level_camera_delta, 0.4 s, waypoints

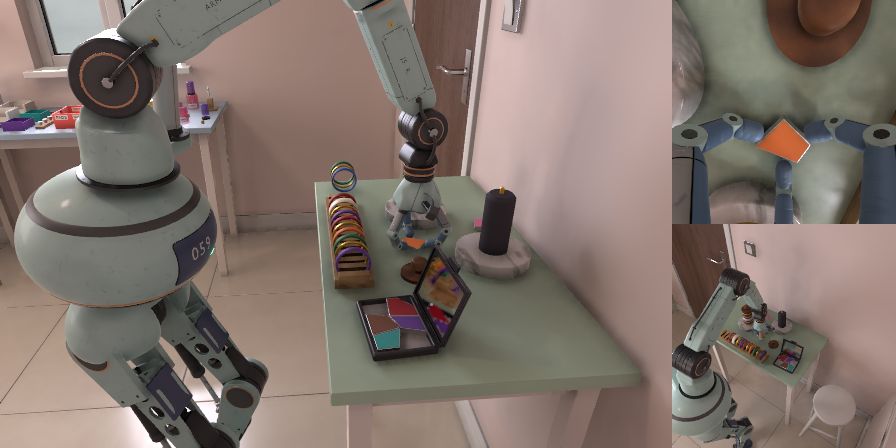R 154 489 847, 0 100 0, -93 0 36, 45, tips 0 -31 132, 26 15 133, -26 15 133. Base. Camera 494, -1 46 89, 100 2 0

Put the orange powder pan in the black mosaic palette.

R500499500500500500485t500506500i492496500m508496500 B500500500
